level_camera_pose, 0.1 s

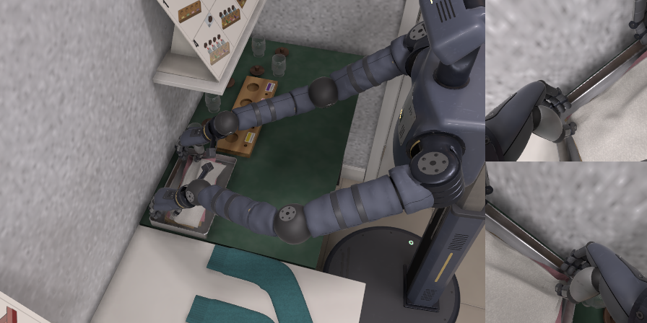R -235 1329 1058, -14 99 3, -96 -15 23, 26, tips 15 26 125, 21 67 125, 4 67 125, -13 68 122, -27 70 110. L -287 1331 857, -13 99 5, 92 14 -36, 27, tips 15 -26 124, 21 -67 125, 4 -67 125, -13 -68 122, -27 -70 109. Base. Camera 1372, -4 79 61, 100 5 0
R441832515486599503404485523026t500500500i500500500m500500500r500500500l500500500 L428833464487599505592514464027t500500500i500500500m500500500r500500500l500500500 B500500500

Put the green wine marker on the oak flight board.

R441830515486599503404485523038t500493499i500507500m500507500r500507500l500507500 L428830464487599505592514464039t500506500i500493500m500493500r500493500l500494500
